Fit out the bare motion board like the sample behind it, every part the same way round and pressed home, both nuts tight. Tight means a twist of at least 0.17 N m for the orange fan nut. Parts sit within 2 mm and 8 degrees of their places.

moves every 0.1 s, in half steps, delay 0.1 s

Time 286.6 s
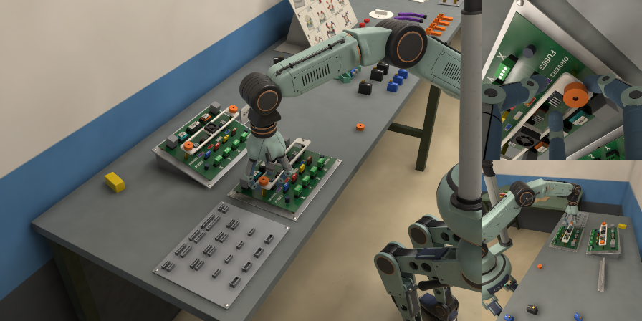C536 R508690498505600506409502541047t500474647i526520648m466512649e585617528

Ri491494498m511502499
Ri491493498m510503498
Ri490492497m507504498
Ri490491497
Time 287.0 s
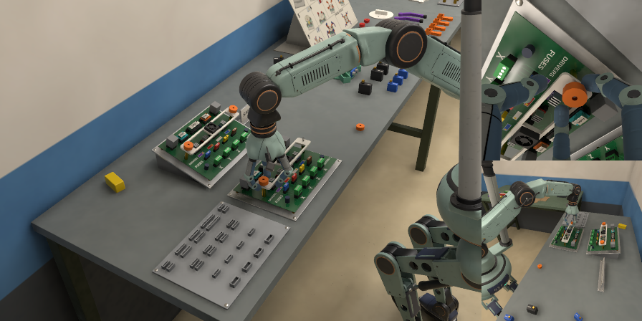C536 R508690498505600506409502541039t500474647i525518648m479513647e585617528

Ri490491496m502503499
Ri489491496
Ri488490496m500503500
R503500503i488490496m499503501
R493494498i488490495m498503501
R482486491i487490495m497503501
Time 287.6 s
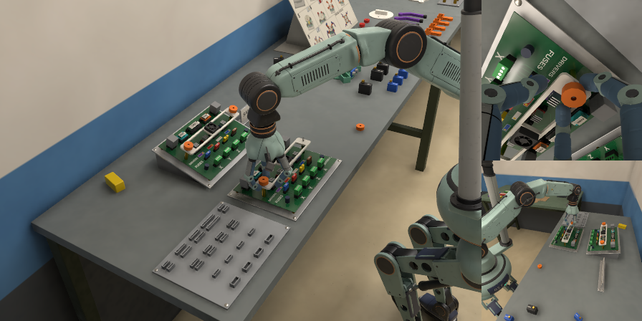C536 R507690498505600506409502541036t500474647i525515648m481512646e585617528

R485486492i488491495
Rm497505501
Ri495496497m498500500
R501498502i496497497m499498500
Rt500499500i497498498
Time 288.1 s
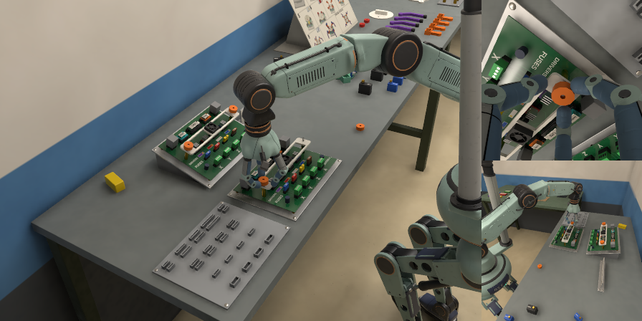C536 R505689497505600506409502541032t500474647i518509645m478516647e582621526

R501498502500498500500i498499498
R500498500500496500500i499500499m500499500
R500498500500494500500i500500499
R500500500499488498500i500501500
R500500500497454497500i501501500
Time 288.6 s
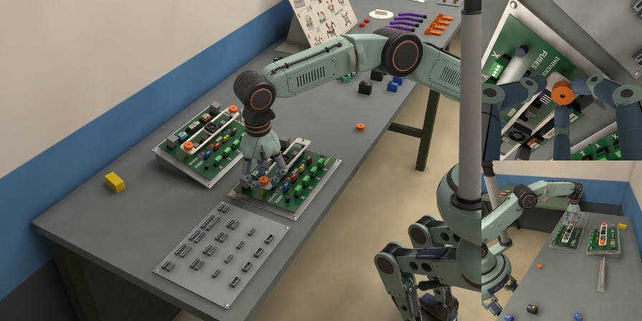C536 R505688497505600506408502538033t500473647i519510645m477513647e582621525

R500500500495418497500i502502501
R500500500493400495500
R500500500495396494500i503502502
R500500500495392494500i503502501
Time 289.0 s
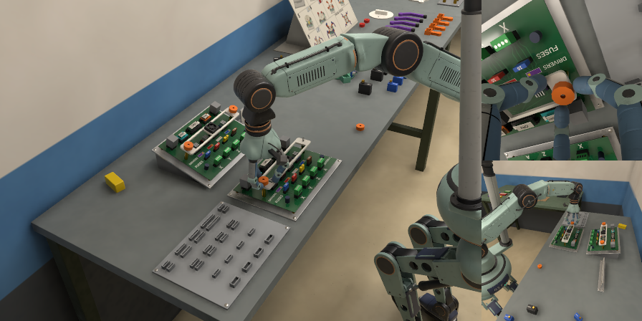C536 R505688497505600506401506487035t500473647i520511645m477513647e582621526

R500500500495394494500
R500498500493394495500
R499500498493394495500
R500500500495396494500
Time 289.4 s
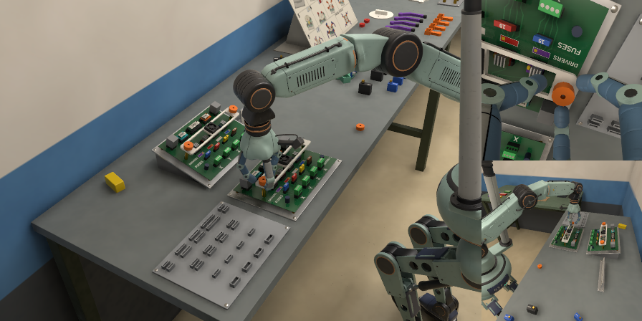C536 R505688497505600506442508419037t500473647i523513646m477513647e582621526

R500500500495394494500
R500500500495394494500
R500500500493394495500
R500500500493394495500
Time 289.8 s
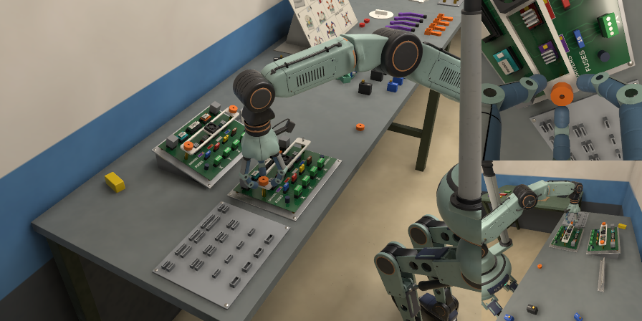C536 R505688497505600506517505402037t500473647i523513646m477513647e582621525

R500498500495394494500
R499498498495394494500
R499500498493394495500
R500500500493394495500
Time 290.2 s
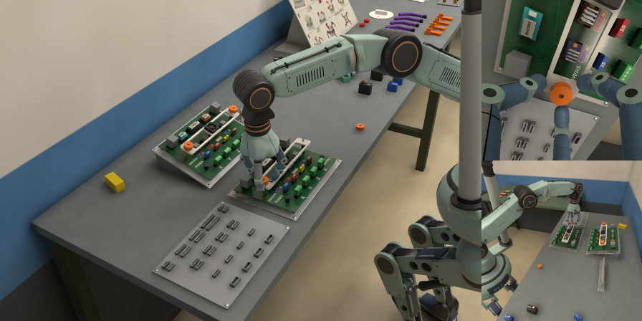C536 R505688497506600506583499444037t500473647i523513646m477513647e582622525

R501498502495400494500
R500500500497434497500
hold
hold
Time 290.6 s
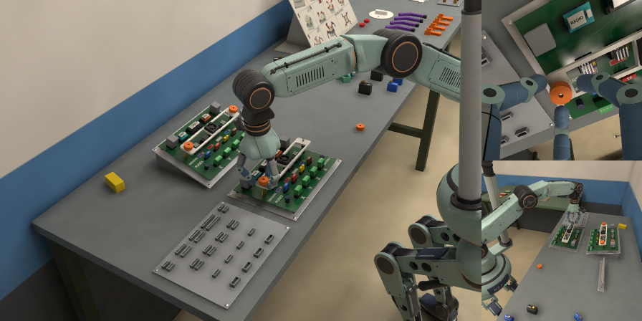C536 R505688497506600506600494505037t500473647i523513646m477513647e582621525

hold
Rt500505500i496498500m504498500
hold
R500500500500502500500t500506500m504498500
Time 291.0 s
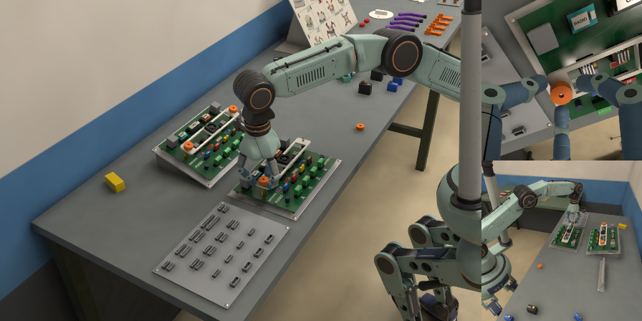C536 R505688497505600506599494509033t500476647i522512646m479512647e582621525

R500500500500504500500t500506500i496498500m504497500
R499500498500510500500t500506500i496498500m504497500
R500500500501522502500t500506500i496498500m504497500
R500502500503558503500t500500499i496498500m505498500
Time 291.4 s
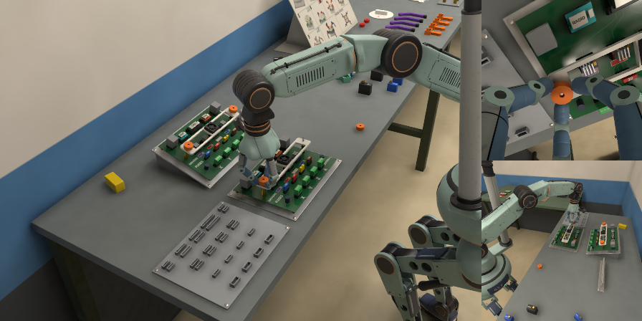C536 R505688496505600506600494506024t500481647i518510646m483510647e582622525

R500500500504596505500t500502499i500499500m501499500
R501502502507612505500t500513494i487494493m512492493
R500500500508616506500t500523489i476487485m523484484
R500500500507616505500t500528483i469484476m530479475
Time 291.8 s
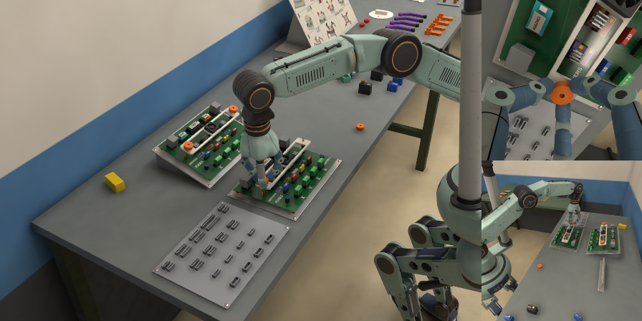C536 R505688496505600506578500438019t500483647i517507646m486511647e582621525

R503498500505614506500i467487477m526477477
R502498499507614505500i467492479m523473478
R502496499507616505500t500525485i466497480m518468479
R499496496506616508500t501526485i468502482m515465479
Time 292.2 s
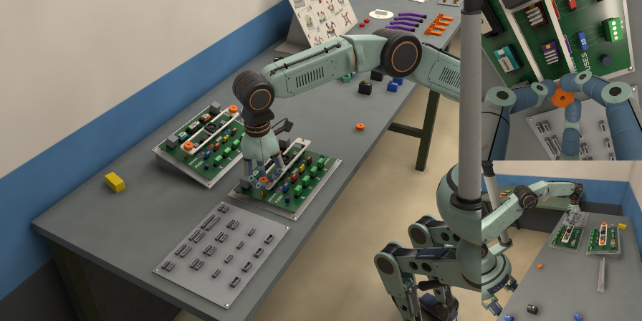C536 R505689497506600506503506400017t500485646i515497643m496518643e582622525

R497496497506616508500t501525485i469504483m512462479
R494494499506616508500t501526484i471509486m511461479
R493494498505616506500t500524485i476499484m515473482
R490492500506618508500i479501487m512473485
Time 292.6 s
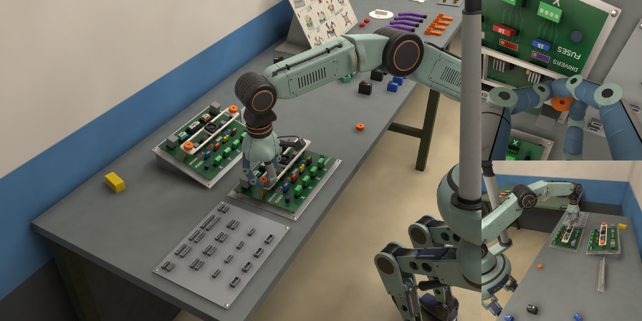C536 R506689496506600507434509426013t500487645i508492640m503519640e582621525

R490490500506616508500
R490492498505614509500t500524486i478502487m501479494
R490492500505616509500t500524486m499485497
R488494505506618508500i477501486
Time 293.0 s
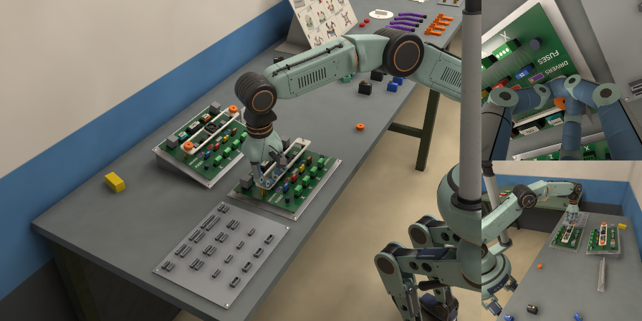C536 R506689496506600507400506503010t500489644i508490639m514506632e582621525

R488498505506618508500t500525485i475500485m502486494
R488500505506616508500t500526484i474500484m505486493
R487500506506616508500t500526485
R485500507508618509500i473501483m506486493
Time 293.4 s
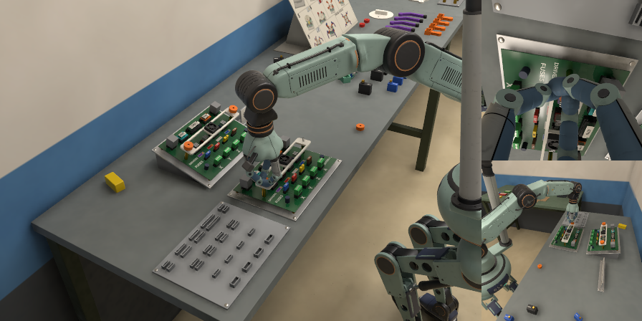C536 R507688495506600506447499585007t500492645i508488640m511503634e582621525

R485500510509616508500
R486502514508616506500t500523484m506488492
R484502516506616508500
R484502518509618508500
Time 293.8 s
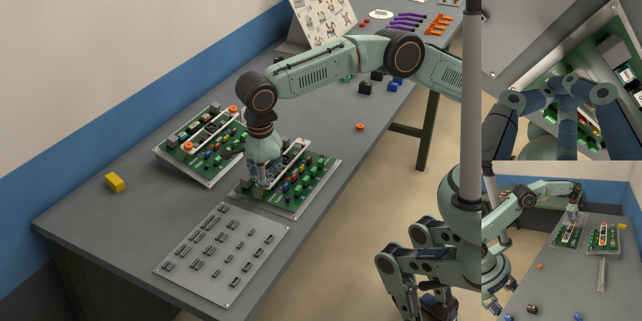C536 R507688494506600506520493598006t500494645i509487640m512502634e582621525

R484502521509608508500
R486500524507568505500t500520486i473503484m506488492
R487500529503526503500t500519487
R489500530
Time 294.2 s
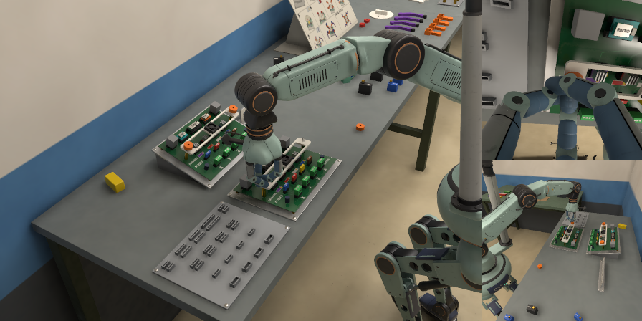C536 R506688492506600505581492559004t500499644i508485640m512501634e582621524

Ri472503482
Rt500517487i473501482m507490492
Rt500510492i480505489m499495499
Rt500493498i497515500m482505508
Rt500478502i512523505m468513512
Rt500474503i515525506m467513513
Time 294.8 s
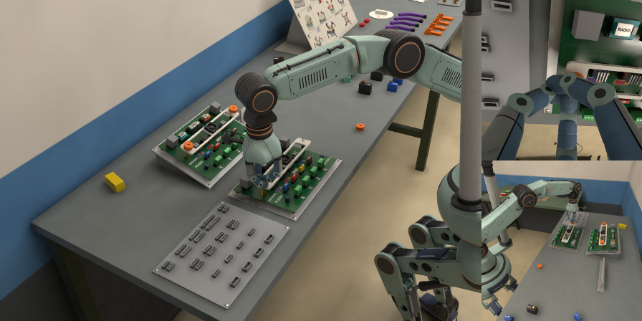C536 R506688492505600504581493558004t500499643i509485640m511502634e582621524

Rt500473503i513525507m470512512
R502510509t500467505i491511499m497501502
Rt500478504i472490482m517494490
Rt500505500i460480465m528487476
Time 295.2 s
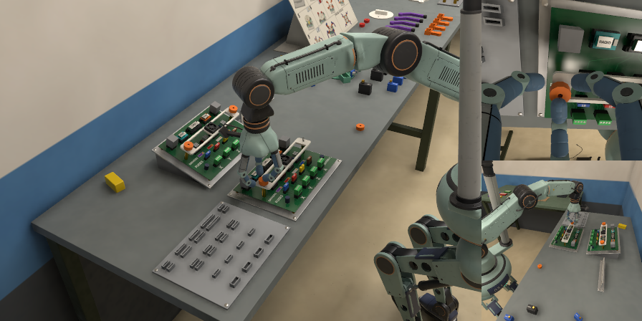C536 R504687497505600505582493557028t500466648i520508645m490503639e582621526

Rt500514498i462479469m530485476
Ri467481474m520492487
Rt500472502i519511509m465521524
Rt500506499i526515509m458524528
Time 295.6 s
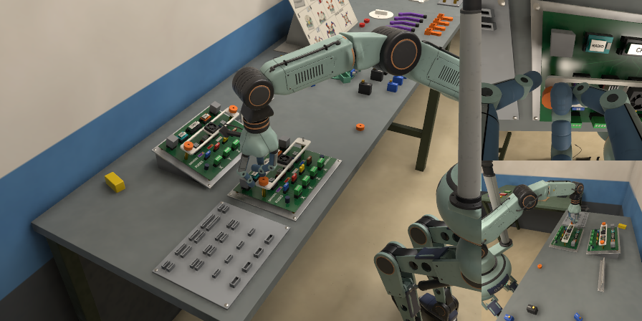C536 R504688500505600506582492557022t500468648i502502639m519489619e582621527

Rt500511497i528517507
Ri522512503
Ri503501500m479512509
Ri494496499m478513509
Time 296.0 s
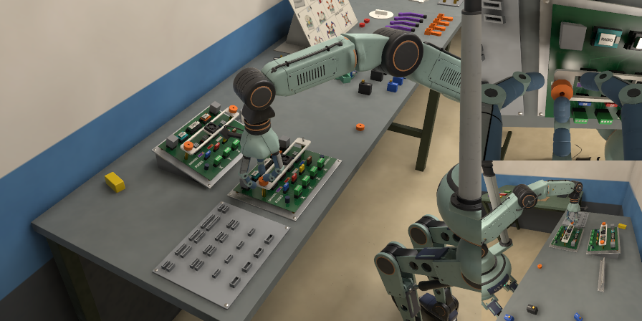C536 R504687497505600506582493557031t500472648i529517648m492504639e582621525

Rm476515509
Ri494497499m475515509
Rm474515510
Rm482511506
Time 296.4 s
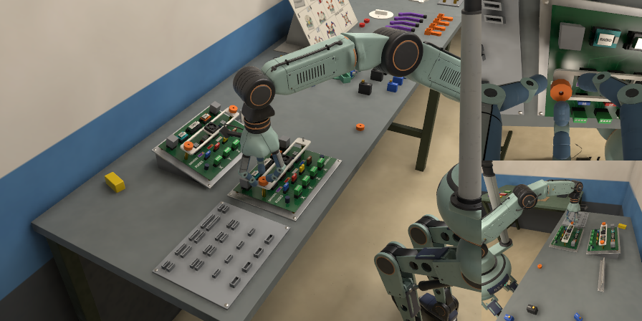C536 R505687497505600505582493557034t500474647i524514647m482510644e582621525

Rm504497499
Rm512493497
Rm512493497
hold
